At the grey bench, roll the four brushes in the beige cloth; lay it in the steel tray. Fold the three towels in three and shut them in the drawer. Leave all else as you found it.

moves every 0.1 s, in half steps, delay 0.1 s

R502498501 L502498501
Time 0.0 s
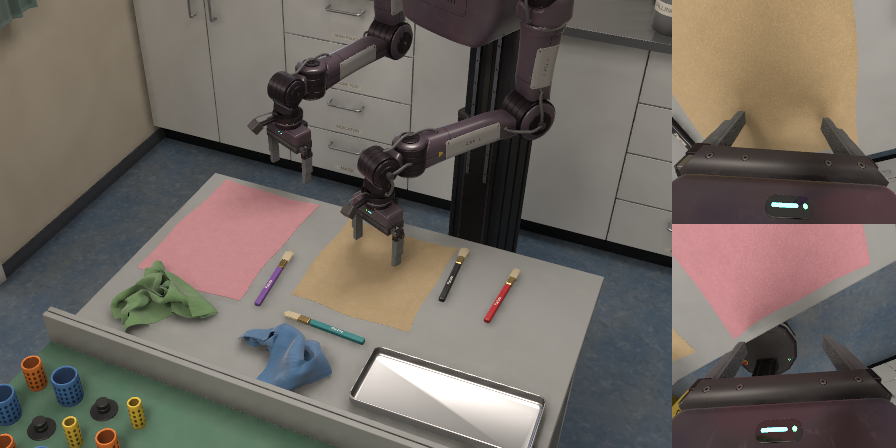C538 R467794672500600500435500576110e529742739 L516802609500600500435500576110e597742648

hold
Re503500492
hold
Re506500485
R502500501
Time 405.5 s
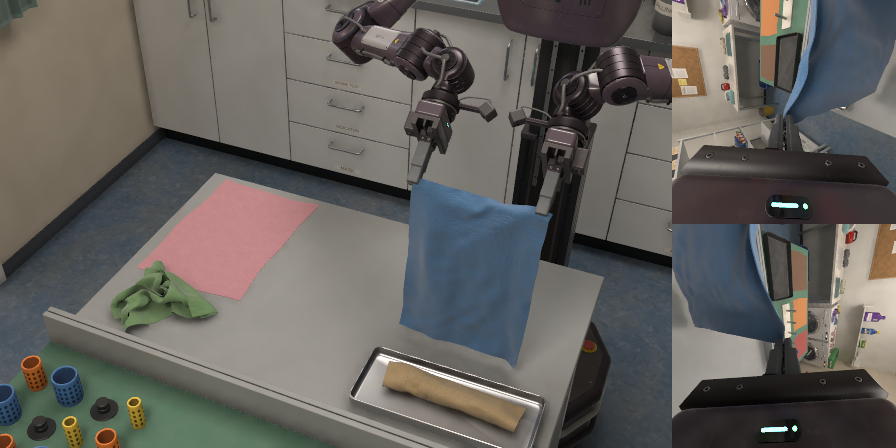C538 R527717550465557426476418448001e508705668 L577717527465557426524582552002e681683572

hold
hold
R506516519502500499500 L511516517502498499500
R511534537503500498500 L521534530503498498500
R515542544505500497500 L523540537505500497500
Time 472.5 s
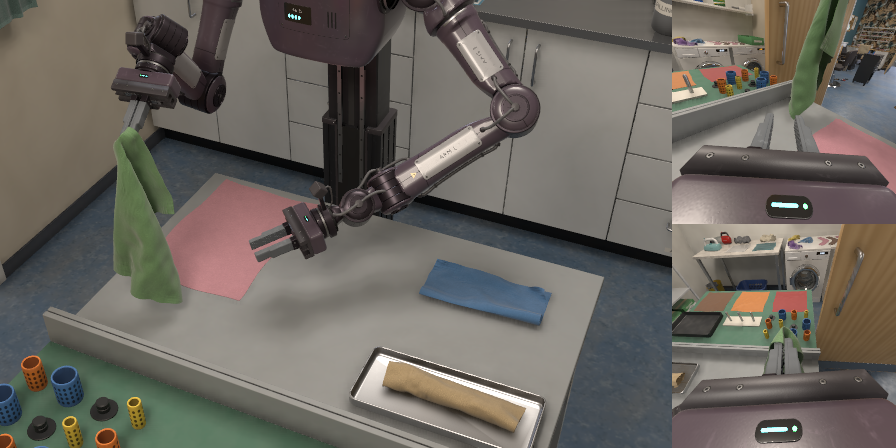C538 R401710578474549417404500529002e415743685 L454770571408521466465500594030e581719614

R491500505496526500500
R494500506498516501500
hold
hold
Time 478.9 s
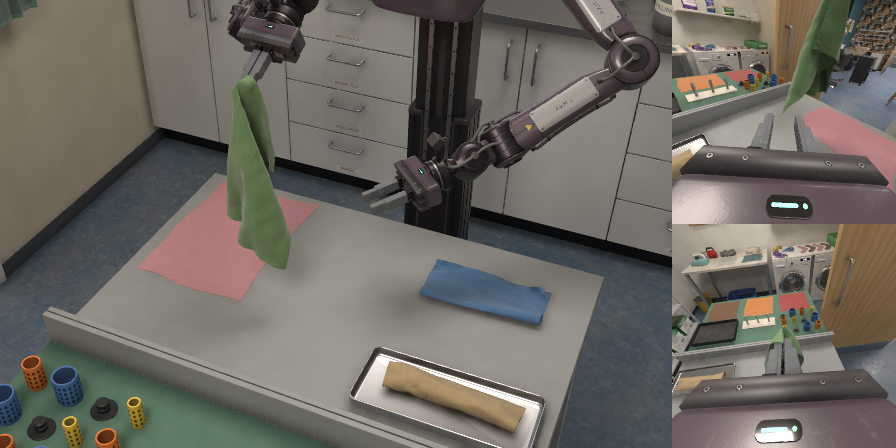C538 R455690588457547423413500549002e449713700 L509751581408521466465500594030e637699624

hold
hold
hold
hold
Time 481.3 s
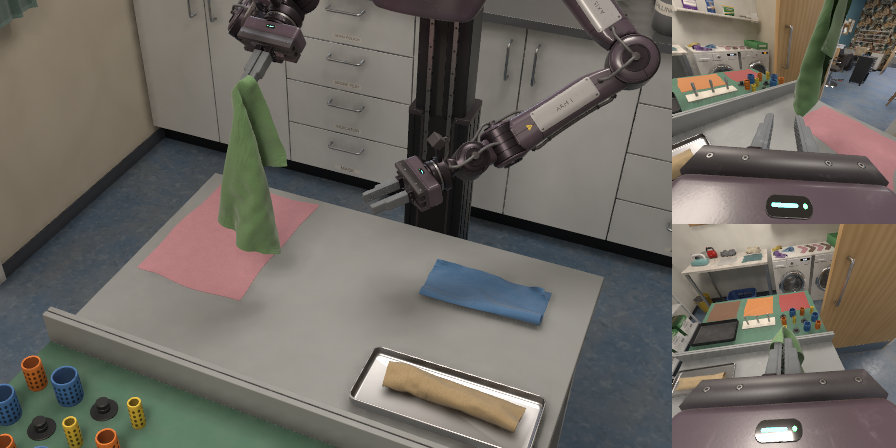C538 R455690589457547423413500549002e449713700 L509751581408521466465500594030e637699624

hold
hold
hold
hold
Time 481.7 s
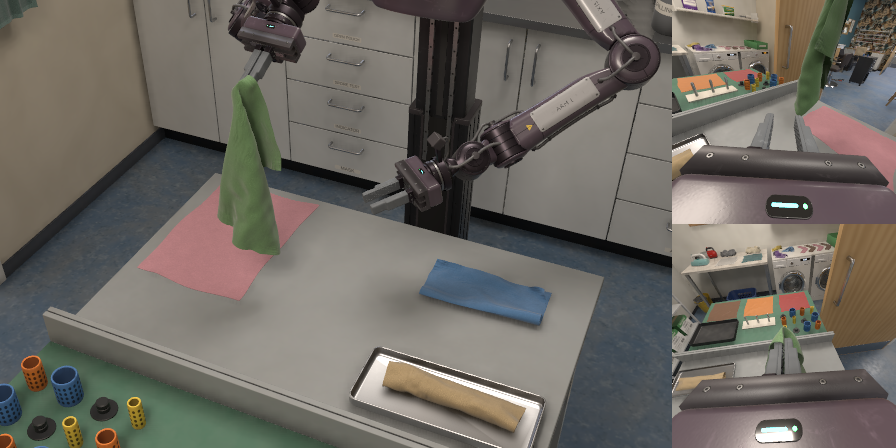C538 R455690589457547423413500549002e449713700 L509751581408521466465500594030e637699624

hold
hold
hold
hold
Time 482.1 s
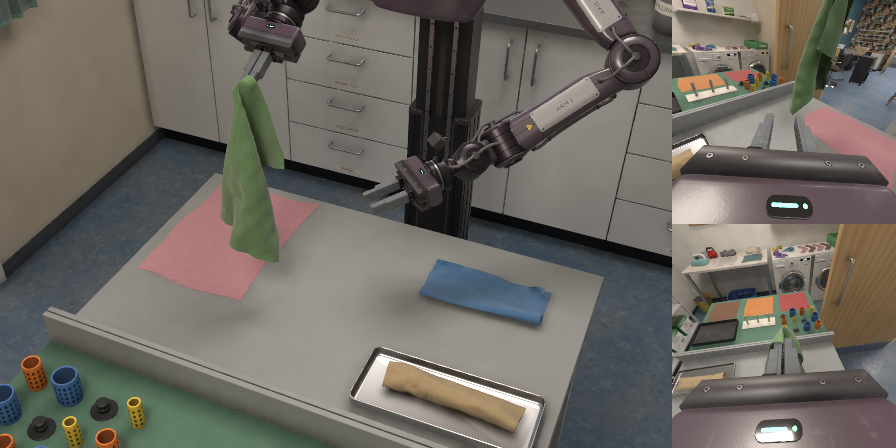C538 R455690589457547423413500549002e449713700 L509751581408521466465500594030e637699624

hold
hold
hold
hold
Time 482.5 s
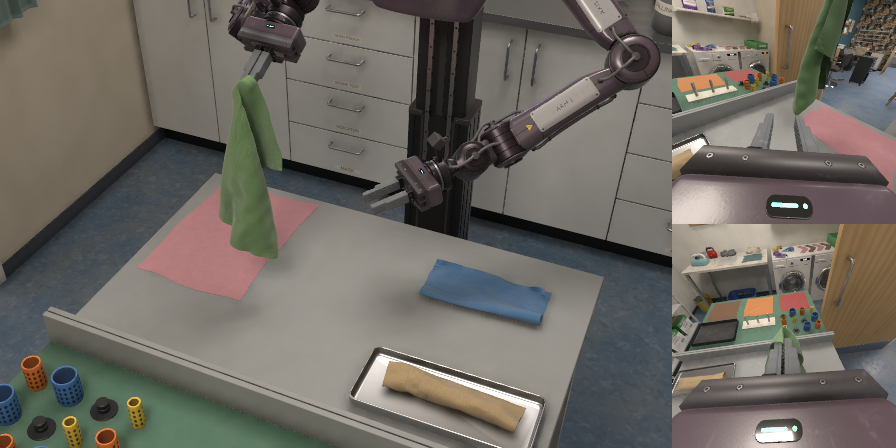C538 R455690589457547423413500549002e449713700 L509751581408521466465500594030e637699624

hold
hold
hold
hold
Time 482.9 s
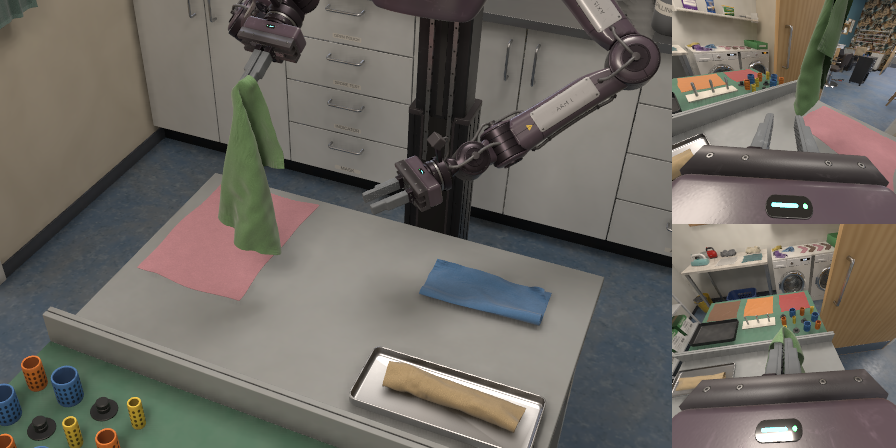C538 R455690589457547423413500549002e449713700 L509751581408521466465500594030e637699624

hold
hold
hold
hold
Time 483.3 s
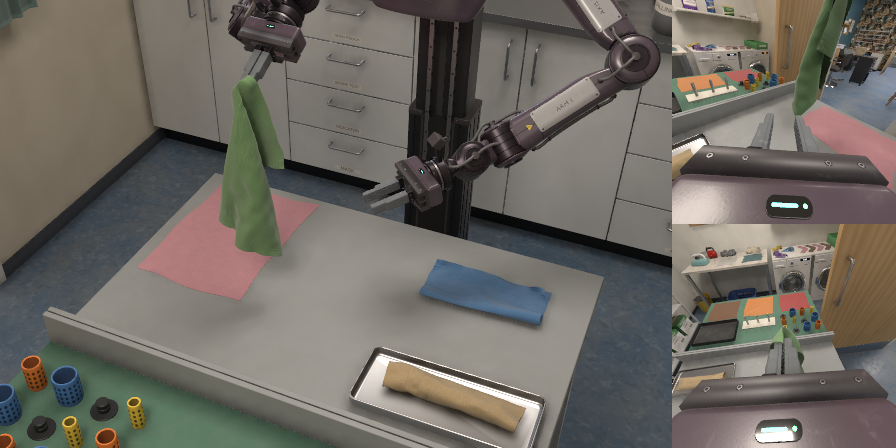C538 R455690589457547423413500549002e449713700 L509751581408521466465500594030e637699624

hold
hold
hold
hold
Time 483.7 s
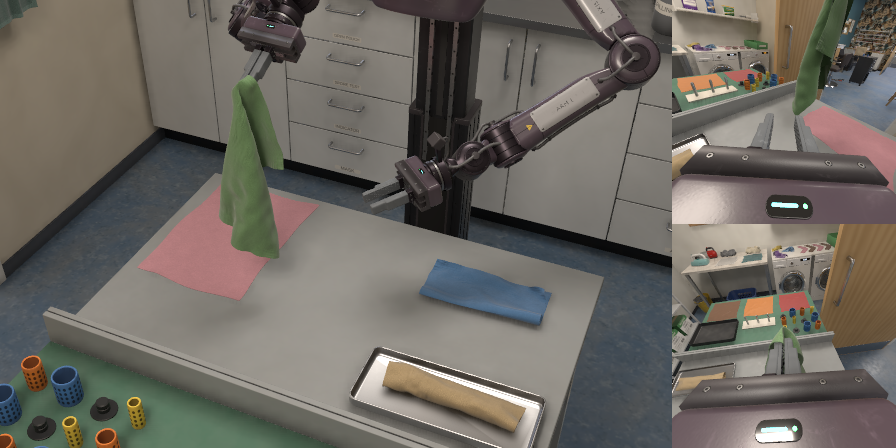C538 R455690589457547423413500549002e449713700 L509751581408521466465500594030e637699624

hold
hold
hold
R507500501504496507500 L500494504
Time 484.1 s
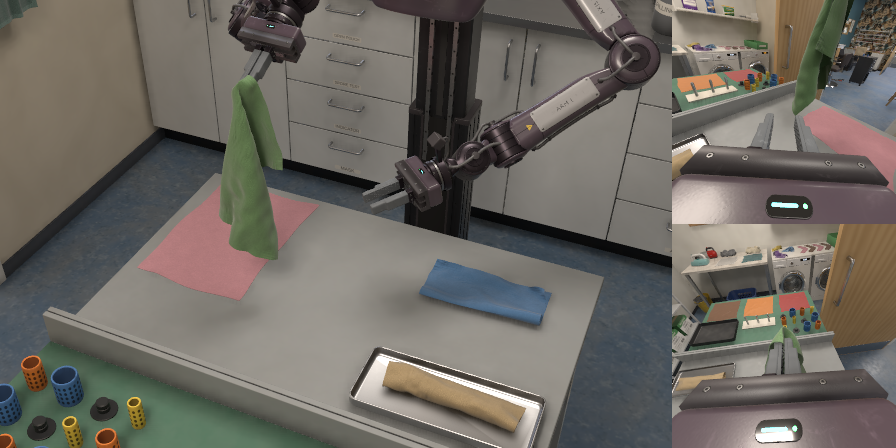C538 R455690589457547423413500549002e449713700 L509751581408521466465500594030e637699624

R513500495508490514500 L500492509
R515500494509488516500 L500490509498500501500
R515500494509488516500 L502490508
R515500494510490517500 L502490508499502503500
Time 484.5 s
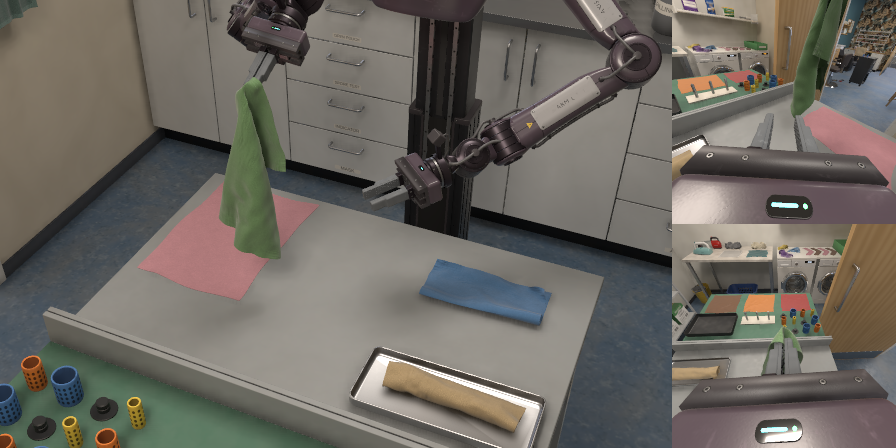C538 R457691587458547422410489542002e449712698 L509749582408520466465500594030e637699624

R516500496510488517500 L500490509499502503497
R516502496509488516500 L500490509
R513502495509488516500 L500488509
R513500495510488517500 L499490507
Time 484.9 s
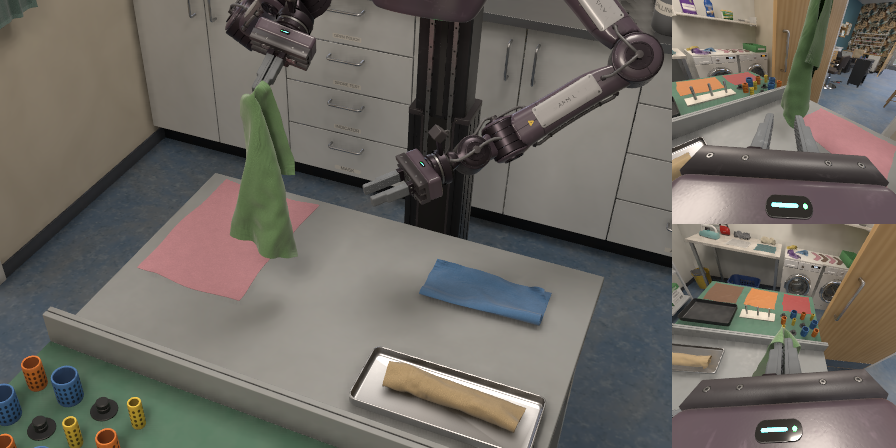C538 R461691585459547422409475533002e448711696 L509747584408519467466500594030e638698624

R515500494510488517500 L499490507
R515500494507490517500 L500490509499502503500
R515500494509488516500 L500490509
R515502494509488516500 L500490509
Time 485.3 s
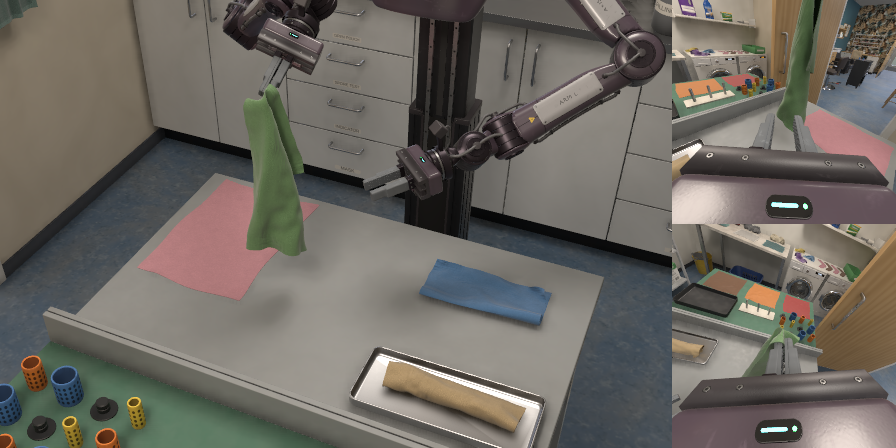C538 R464692583459547422411462523002e447709693 L509745585407518468467500594027e639697624

R516502496509488516500 L500488509
R514500497509488516500 L500490509498500501500
R515500494509488516500 L500490509
R515500494510488517500 L500490509499500503500
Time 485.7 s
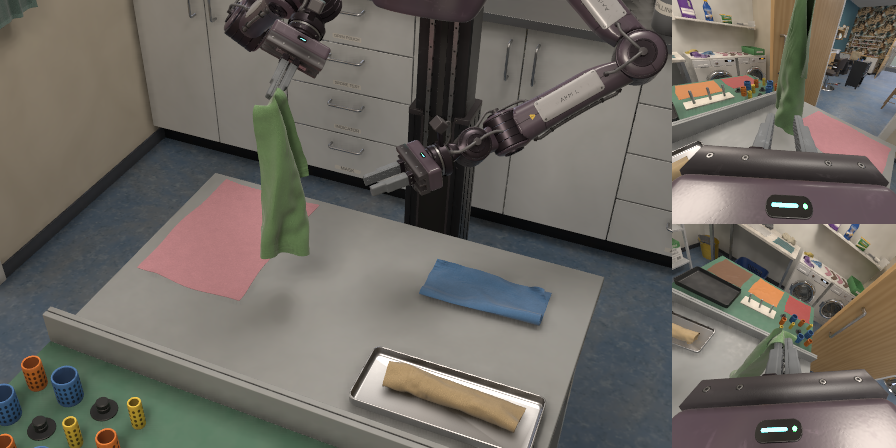C538 R467693581461548421414450512002e449708690 L509743586407517468467500594027e640697624

R515500494510488517500 L499490507
R516502496509488516500 L499490507498502501500
R515500494509490516500 L502490508
R513500495509490516500 L500490509
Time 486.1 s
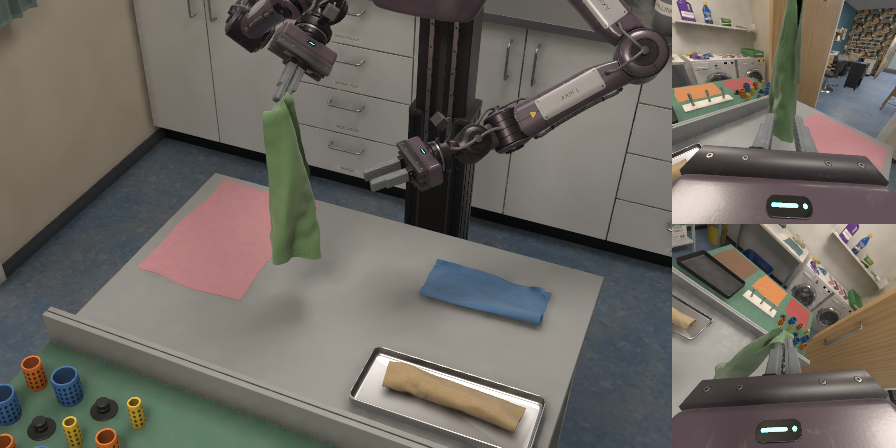C538 R470693579462549421421439501002e449707687 L509741588407516468468500595027e641696625

R516500496509488516500 L500490509501500502500
R516500496509488516500 L500488509
R513500495509488516500 L500488509498502501500
R513500495507488517500 L500490509498502501500
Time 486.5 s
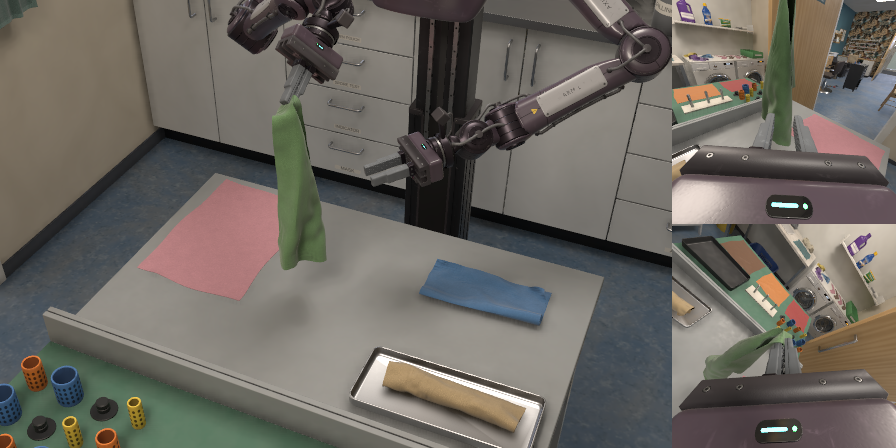C538 R474693577463549422429430490002e451706683 L510739589406515468468500595027e642696625

R515502494508488518500 L500490509
R513500495510488517500 L499490510499500503500
R513500495510490513500 L499490507
R509500500505494509500 L499494507
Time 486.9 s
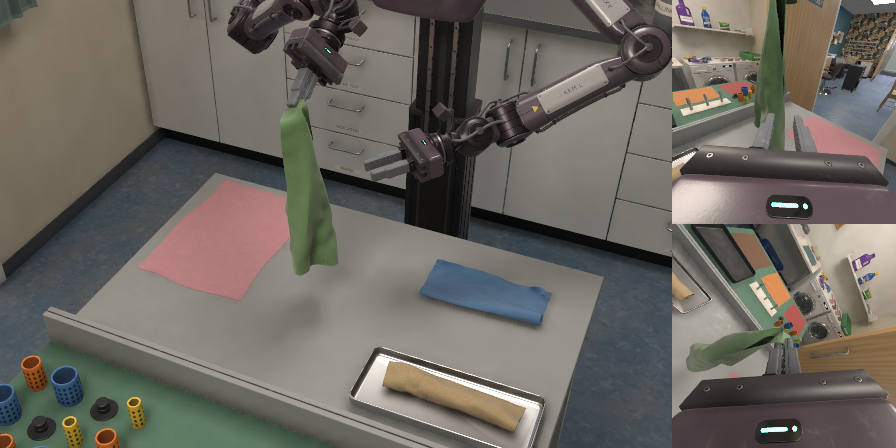C538 R477694575463550422440423479002e451705680 L510738590406514469469500595027e642695625

hold
hold
hold
hold
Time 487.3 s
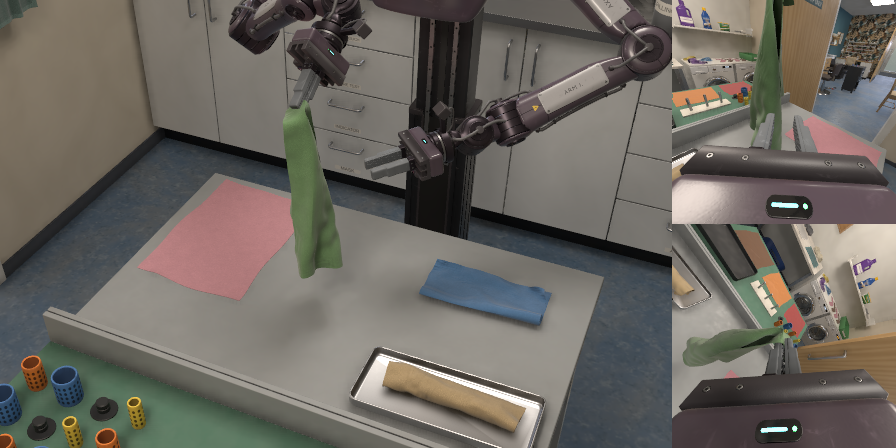C538 R478694575463550422443421477002e452704679 L510737591406514469469500595027e642695625

hold
hold
hold
hold
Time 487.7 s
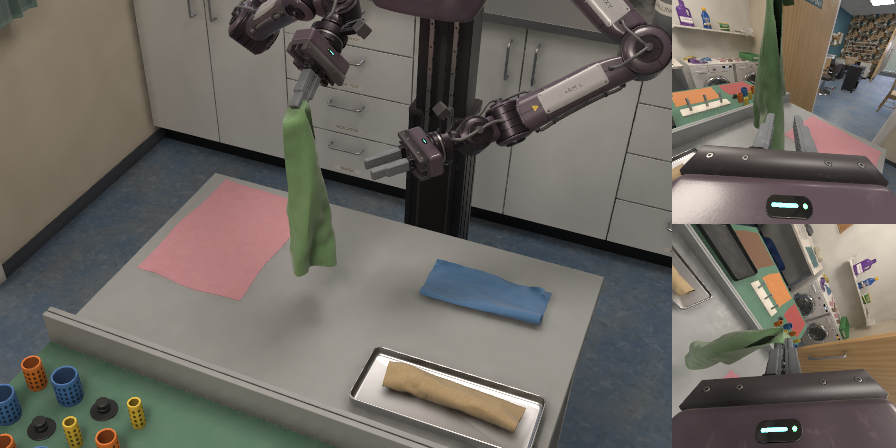C538 R478694575463550422443422477002e452704679 L510737591406514469469500595027e642695625

L501498502
hold
hold
hold
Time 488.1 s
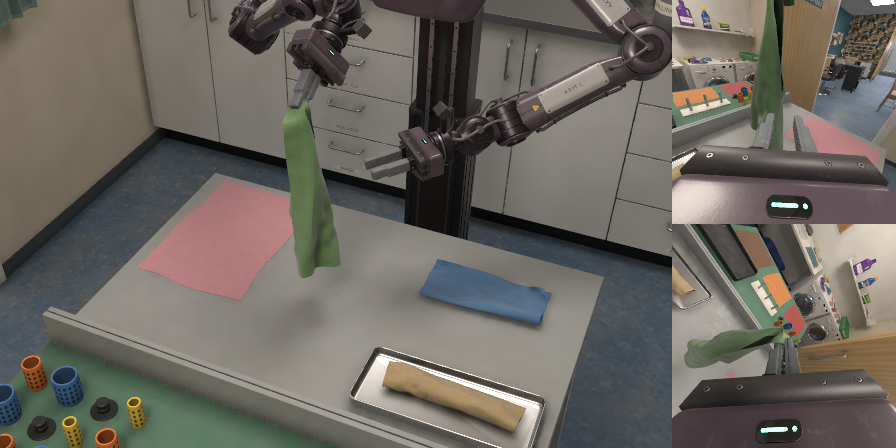C538 R478694575463550422443422477002e452704679 L510737590406514469469500595027e643695625

hold
hold
hold
hold
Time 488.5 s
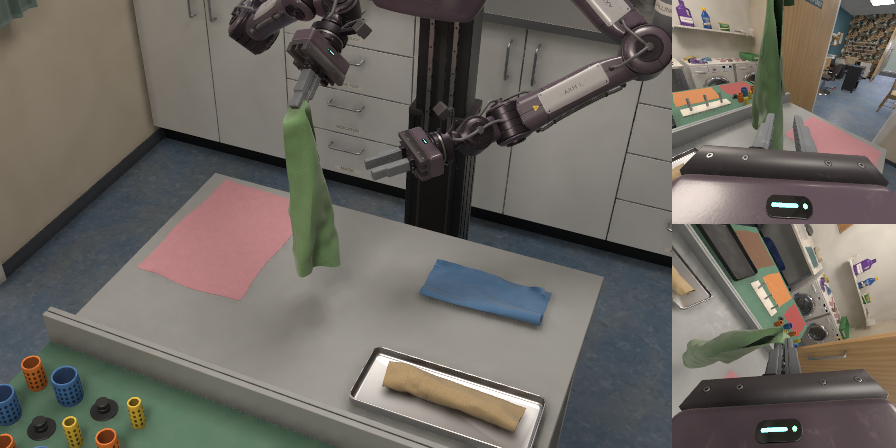C538 R478694575463550422443422477002e452704679 L510737590406514469469500595027e643695625

hold
hold
hold
hold
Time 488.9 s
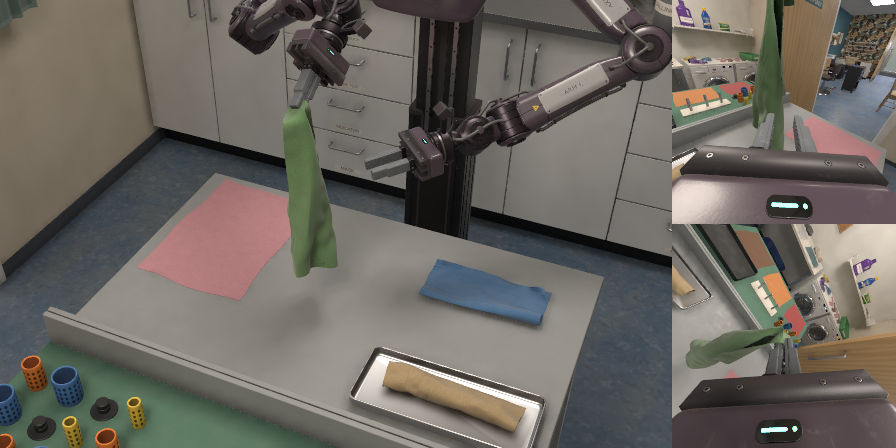C538 R478694575463550422443422477002e452704679 L510737590406514469469500595027e643695625

hold
hold
hold
hold
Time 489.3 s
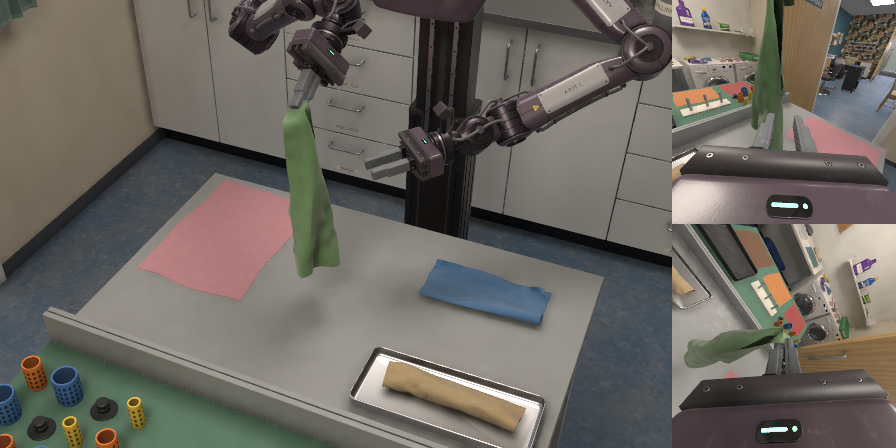C538 R478694575463550422443422477002e452704679 L510737590406514469469500595027e643695625

hold
hold
hold
hold
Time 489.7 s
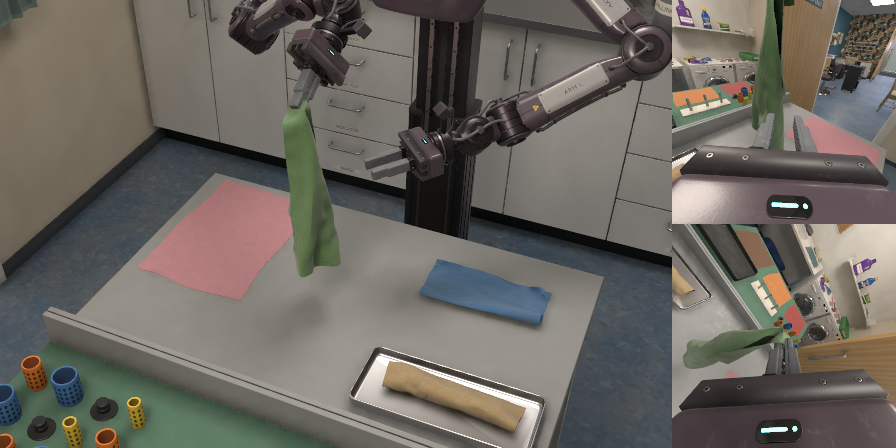C538 R478694575463550422443422477002e452704679 L510737590406514469469500595027e643695625

hold
hold
hold
hold
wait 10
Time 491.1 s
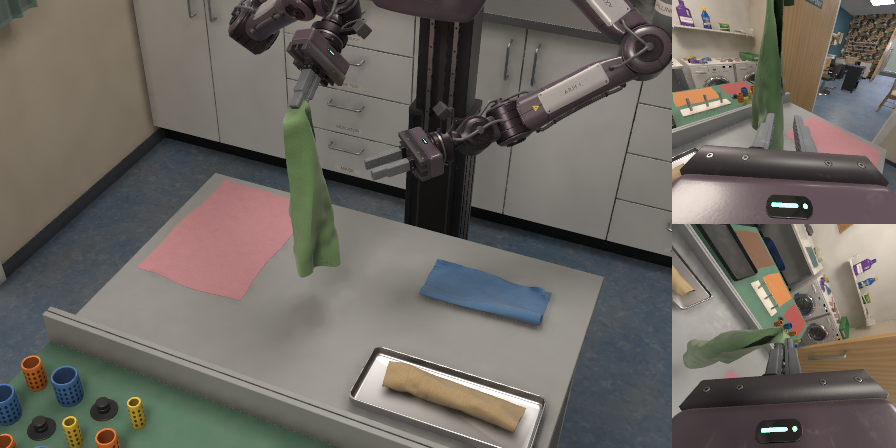C538 R478694575463550422443422477002e452704679 L510737590406514469469500595027e643695625

hold
hold
hold
R501498506498502492500 L502498499500506500500
R504498507495504482500 L506498494500514500500
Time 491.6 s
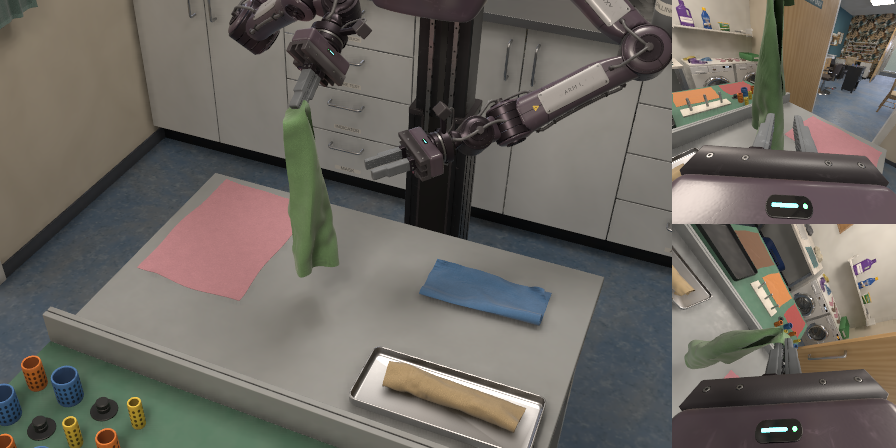C538 R478694575463550422442422477002e452704679 L510737591406514470469500595027e643695625

R505498509493506479500 L509498491500516500500
R505498509492508482500 L509498491500516500500
R505498509492506482500 L509500491499516498500
R504498507493506479500 L506498490499516498500
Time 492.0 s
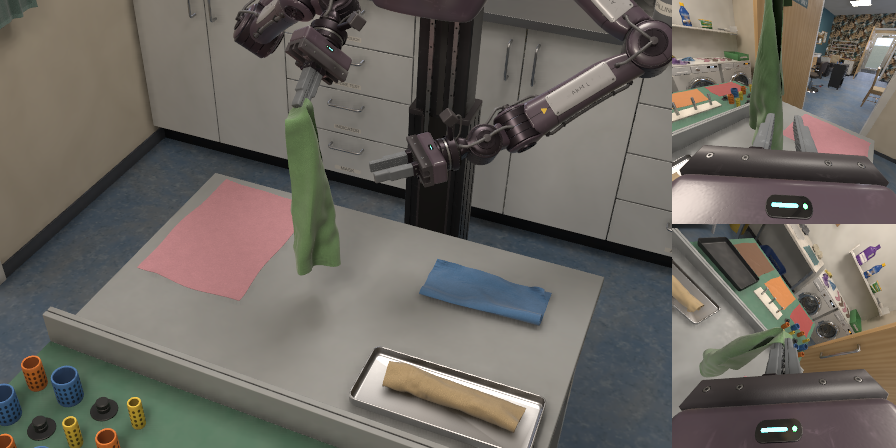C538 R479694576467551421430430484002e454707681 L512737588403514481481500598027e643692624

R502498508493506479500 L505498493500516500500
R505498509493506479500 L507498492500516500500
R505498509493506479500 L507500492500516500500
R505498509493506479500 L507498492500516500500
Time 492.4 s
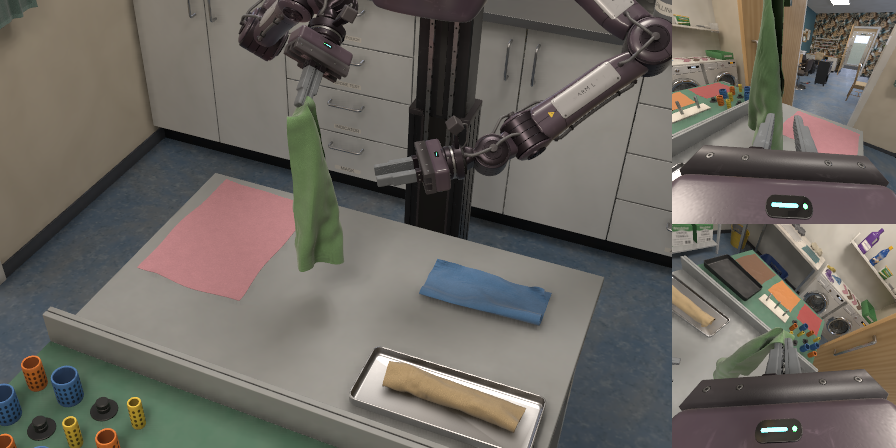C538 R480694577472552419419442491002e456711683 L513737585401514493493500600027e643690621

R505498509493508479500 L507498492500516500500
R505498509493508479500 L507498492500516500500
R502498508494506481500 L507500492500516500500
R503498510494506481500 L507500492500516500500
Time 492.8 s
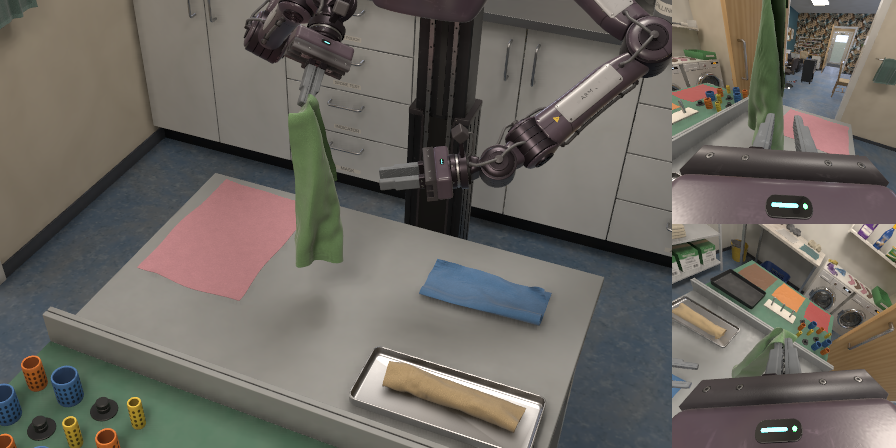C538 R481694578476552418411455498002e459713686 L515737583401514505505500600027e641688619

R505498509491506480500 L506498490499516498500
R505498509491506480500 L507498492499514498500
R502498508493506479500 L507498492498514501500
R503498510493506479500e506506506 L507498492500516500500
